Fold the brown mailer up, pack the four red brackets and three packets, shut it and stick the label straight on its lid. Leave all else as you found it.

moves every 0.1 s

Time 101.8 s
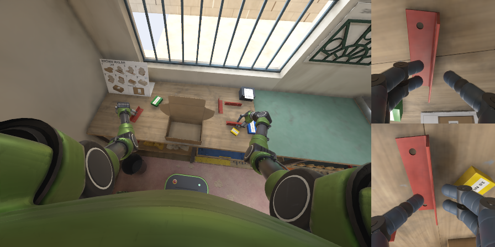C563 R606727369466594503487499401023t500479645i512519647m488519646e581642280 L385727395513594530408501538024t500522645i512480647m488480647e426643295

R491518499 L504517506t500496500i500505500m500505500
Lt500496500i500505500m500505500
L501501499t500496500i500505500m500505500
Lt500496500i500505500m500506500
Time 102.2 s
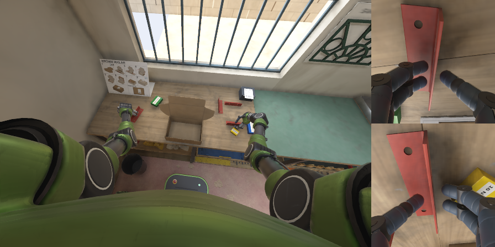C563 R604730369466594504487499401023t500479645i512519647m488519646e580641282 L385730396513594531408501538014t500517645i512486647m488486647e424640300

Lt500496500i500505500m500506500
Lt500496501i500505500m500506500
Lt500496501i500505500m500506500
Lt500495500i500506500m500506500
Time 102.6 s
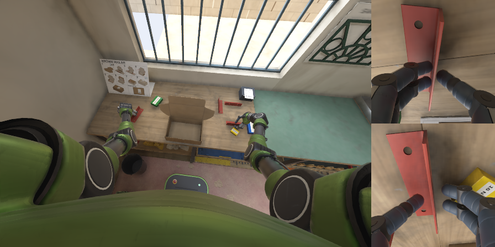C563 R604730369466594504487499401023t500479645i512519647m488519646e580641282 L385730396513594531408501538004t500512646i512491647m488492647e424640300

Lt500494500i500505500m500501500
Lt500494499m500500499
Lt500494497i500505497m500506497
Rt500503500i500496500m500496500 Lt500485492i500512494m500515494
Rt500504500i500495500 Lt500477486i500519489m500521489
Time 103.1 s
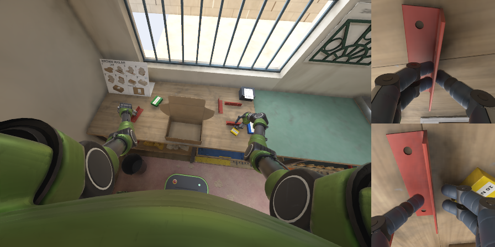C563 R604730369466594504487499401021t500481645i512518647m488518646e580641282 L385730396513594531408501538000t500509645i512494647m488494647e424640300

Rt500504500i500495500m500495500 Lt500476485i500520489m500521489
Rt500504500i500495500m500495500 Li500520489m500521489
Rt500504500i500495500m500495500 Lt500477486
Rt500504500i500495500m500495500
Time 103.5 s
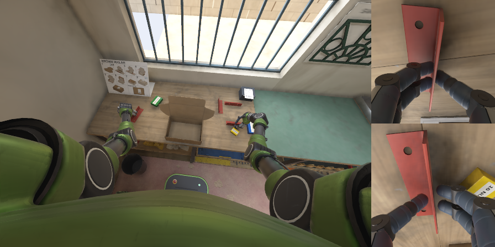C563 R604730369466594504487499401010t500486645i512512647m488512647e580641282 L385730396513594531408501538000t500508644i512494646m488494646e424640300

Rt500504500i500495500m500495500
Rt500504500i500495500m500495500
Rt500504500i500495500m500495500
Rt500504500i500495500m500495500
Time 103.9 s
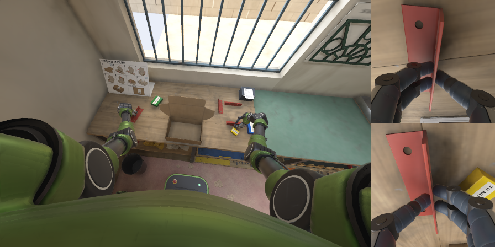C563 R604730369466594504487499401000t500490646i512507647m488507647e580641282 L385730396513594531408501538000t500508644i512494646m488494646e424640300

Ri500500499m500500499
Rt500508496i500492496m500493496
Rt500517490i500485492m500486492
Rt500524485i500479489m500480490
hold
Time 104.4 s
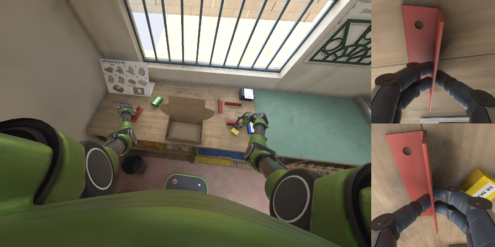C563 R604731369466594503487499401000t500492644i512506646m488506646e580641281 L385730396513594531408501538000t500508644i512494646m488494646e424640300

Rt500521488
hold
hold
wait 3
R500480500 L500488499
